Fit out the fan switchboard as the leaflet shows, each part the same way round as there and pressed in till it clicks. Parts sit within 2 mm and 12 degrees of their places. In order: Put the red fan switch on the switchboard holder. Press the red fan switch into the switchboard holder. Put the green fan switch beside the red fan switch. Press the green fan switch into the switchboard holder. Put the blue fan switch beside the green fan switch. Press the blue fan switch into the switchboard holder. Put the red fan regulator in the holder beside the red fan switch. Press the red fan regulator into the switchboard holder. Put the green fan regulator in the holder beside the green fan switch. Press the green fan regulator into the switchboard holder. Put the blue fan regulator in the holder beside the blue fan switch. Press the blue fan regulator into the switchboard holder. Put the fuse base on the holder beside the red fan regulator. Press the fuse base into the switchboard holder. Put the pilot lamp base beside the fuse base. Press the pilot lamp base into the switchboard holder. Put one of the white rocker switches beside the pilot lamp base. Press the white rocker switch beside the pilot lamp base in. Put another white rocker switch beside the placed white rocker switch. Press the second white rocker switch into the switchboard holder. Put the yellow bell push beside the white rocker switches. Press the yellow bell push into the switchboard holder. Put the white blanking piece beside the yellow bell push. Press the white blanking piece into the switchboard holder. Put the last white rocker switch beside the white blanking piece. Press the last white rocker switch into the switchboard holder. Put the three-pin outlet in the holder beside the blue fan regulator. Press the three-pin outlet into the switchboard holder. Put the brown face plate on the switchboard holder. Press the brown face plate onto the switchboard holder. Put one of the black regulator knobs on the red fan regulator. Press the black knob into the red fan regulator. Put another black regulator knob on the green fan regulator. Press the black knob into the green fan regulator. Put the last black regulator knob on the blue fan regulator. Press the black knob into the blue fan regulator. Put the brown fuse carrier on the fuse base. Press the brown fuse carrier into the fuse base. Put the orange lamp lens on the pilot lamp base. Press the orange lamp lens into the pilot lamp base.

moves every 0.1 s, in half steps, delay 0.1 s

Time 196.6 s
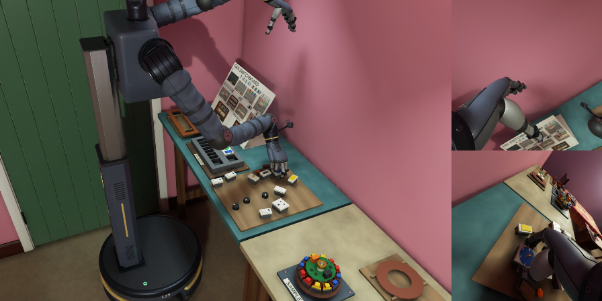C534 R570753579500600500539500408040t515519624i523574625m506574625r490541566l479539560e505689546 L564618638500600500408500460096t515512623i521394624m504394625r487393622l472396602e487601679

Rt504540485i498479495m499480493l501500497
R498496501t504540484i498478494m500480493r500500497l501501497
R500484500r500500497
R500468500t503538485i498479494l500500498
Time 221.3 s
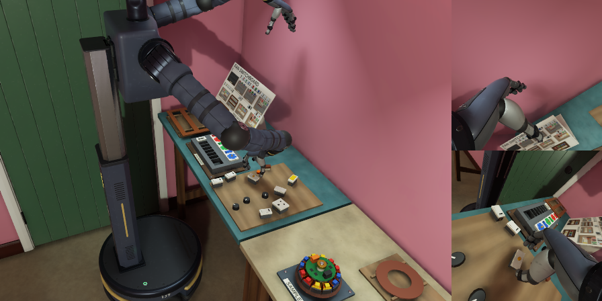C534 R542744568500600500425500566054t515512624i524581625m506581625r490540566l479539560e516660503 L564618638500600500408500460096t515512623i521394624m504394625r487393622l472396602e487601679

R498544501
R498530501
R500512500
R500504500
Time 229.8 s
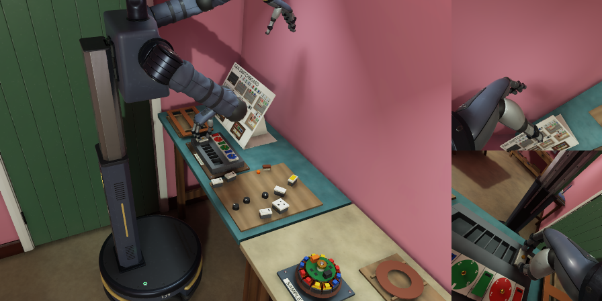C534 R486742629500600500409500458026t515527624i524567625m506568625r490540566l479539559e518672569 L564618638500600500408500460096t515512623i521394624m504394625r487393622l472396602e487601679

R500526500t500498500i500502500
R500526500
R500530500
R500526500i500503501m500500501
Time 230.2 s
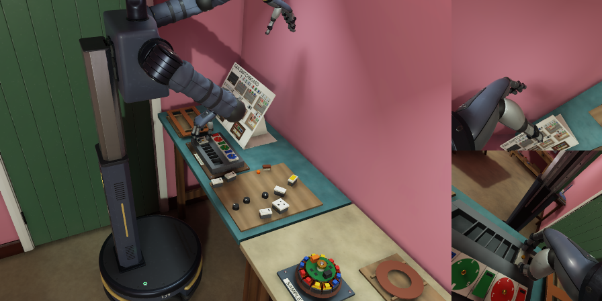C534 R486745629500600500409500458027t515526624i524567625m506568625r490540566l479539559e517673570 L564618637500600500408500460096t515512623i521394624m504394625r487393622l472396602e487601679

R500526500t500501500m500501501
Rt500508499i499500501m500499500r500500499l500500499
Rt501514497i499498500m500496499r500500497l500500497
Rt501518496i499496500m500494499
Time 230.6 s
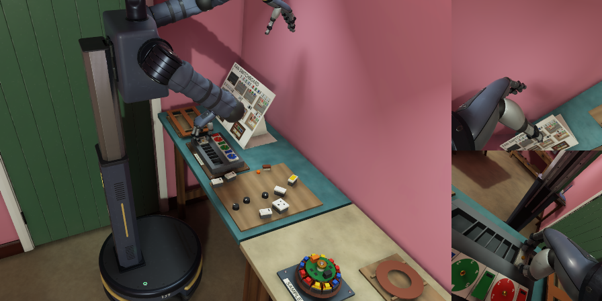C534 R486745629499600499409499458027t515525624i524566624m506567624r490540566l479539559e517674570 L564618637500600500408500460096t515512623i521394624m504394625r487393622l472396602e487601679

R501524502m500495499
R500508500t501509497i499499500m500502500l501500500
R500492500t500497500i500506501m500512502r500500502l500500502 L502500504
R498474501t500488500i500511501m500516502
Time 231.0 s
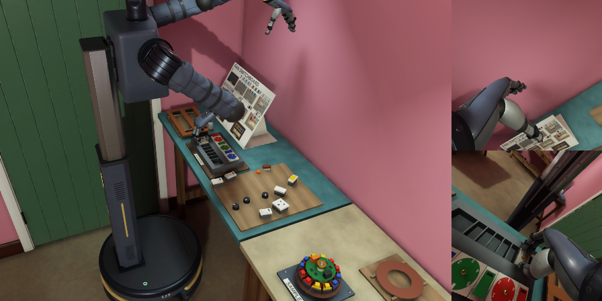C534 R486745629499600499409499458023t515527624i524567624m506562623r490540563l479539556e517674570 L564618637500600500408500460096t515512623i521394624m504394625r487393622l472396602e487601679

R500460496502506499500t500485501i500512501m500513502r500500502
R516462467502528499500l500500502
R534468439500552500500r500500501e534488388
R546474418500568500500m500501500e528486355
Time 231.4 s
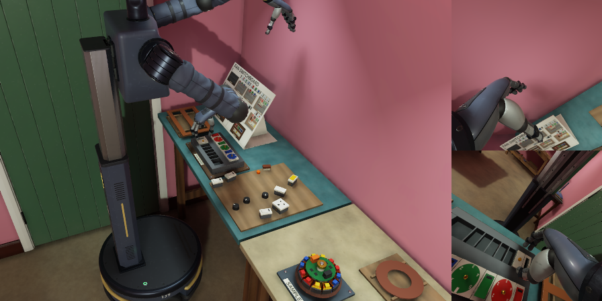C534 R488739627500600500406500466048t515516624i523579625m506579626r490540565l479539559e520672564 L564618638500600500408500460096t515512623i521394624m504394625r487393622l472396602e487601679

R553480410500576500500e510484339
R554490405501578502500e492480337 L501500497
R550498407501578502500e476472342
R550500407500578500500
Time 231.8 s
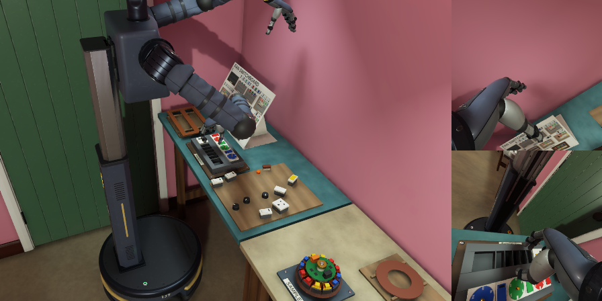C534 R499734607500600500402500521050t515514624i523580625m506579626r490540566l479539560e523668530 L565618637500600500408500460096t515512623i521394624m504394625r487393622l472396602e487601679

R552500406500578500500
R552502406500578500500
R552502406500578500500
R552502406500576500500
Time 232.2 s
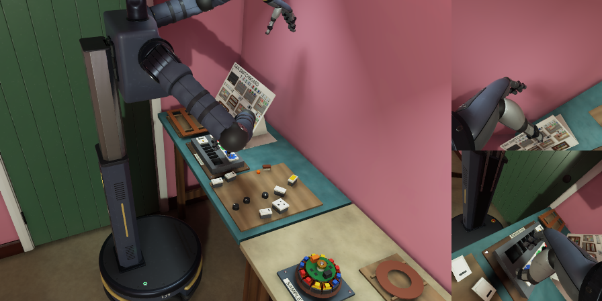C534 R510734587500600500431500572051t515514624i523580625m506580626r490540566l479539560e514659500 L564618637500600500408500460096t515512623i521394624m504394625r487393622l472396602e487601679

R552500406500576500500
R553500408500578500500
R553500408500578500500
R552502406499578498500
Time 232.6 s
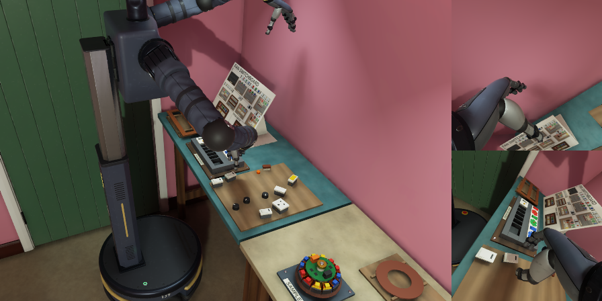C534 R521734567499600500483500599051t515514624i523580625m506580626r490540566l479539560e502645482 L564618637500600500408500460096t515512623i521394624m504394625r487393622l472396602e487601679

R552502411499574498500
R538500430500558500500
R526500451500540500500
R522502461499532498500
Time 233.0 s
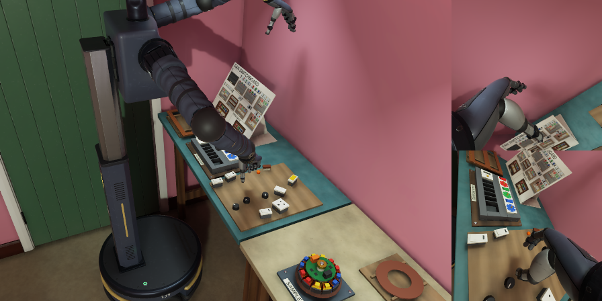C534 R532734548500600500535500594051t515514624i523580625m506580626r490540566l479539560e496632475 L564618637500600500408500460096t515512623i521394624m504394625r487393622l472396602e487601679

R523502463500532500500
R521500464500532500500
R520502462500532500500
R520506462500532500500
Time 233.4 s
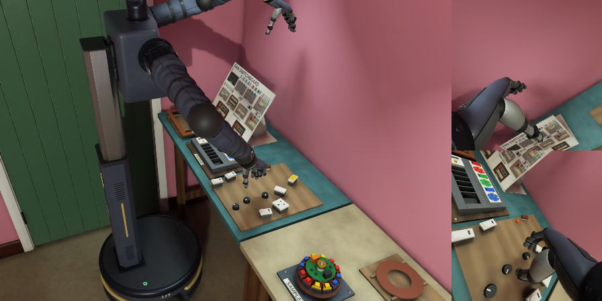C534 R536735540500600500557500582051t515514624i523580625m506580626r490540566l479539560e494629473 L564618638500600500408500460096t515512623i521394624m504394625r487393622l472396602e487601679

R523506463500532500500
R523506463500532500500
R524510461500536500500
R533522443500554500500e489518496
